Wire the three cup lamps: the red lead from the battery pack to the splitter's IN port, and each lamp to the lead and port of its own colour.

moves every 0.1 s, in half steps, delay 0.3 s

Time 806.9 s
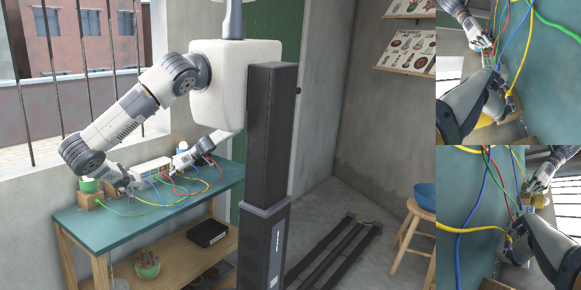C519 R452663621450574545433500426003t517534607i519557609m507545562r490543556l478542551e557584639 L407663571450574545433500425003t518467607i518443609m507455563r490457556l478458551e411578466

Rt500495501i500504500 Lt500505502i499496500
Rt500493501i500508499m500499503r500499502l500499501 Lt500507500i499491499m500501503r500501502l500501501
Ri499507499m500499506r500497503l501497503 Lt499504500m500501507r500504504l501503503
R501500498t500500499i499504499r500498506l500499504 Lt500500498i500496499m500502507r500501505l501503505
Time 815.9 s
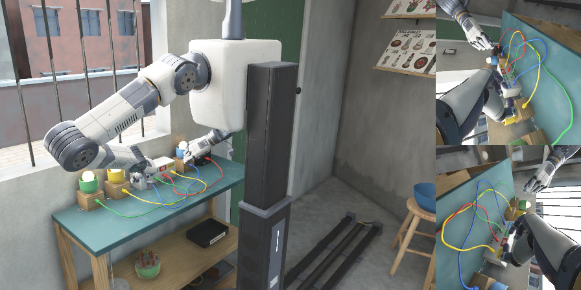C519 R473638602450573546433500426014t517526607i517567608m506544574r490540566l478540559e576574642 L428638552449573545434500425014t517473607i517433608m506456574r490460566l479461560e416564443

hold
hold
hold
hold
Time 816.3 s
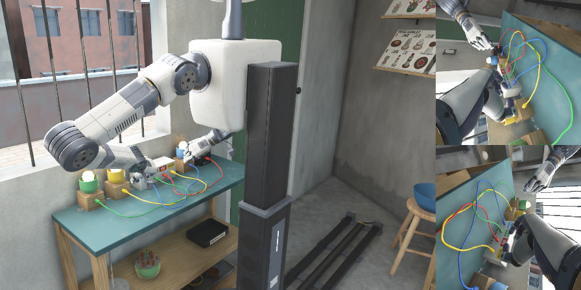C519 R473638602450573546433500426014t517526607i517567608m506544574r490540566l478540559e576574642 L428638552449573545434500425014t517473607i517433608m506456574r490460566l479461560e416564443

done
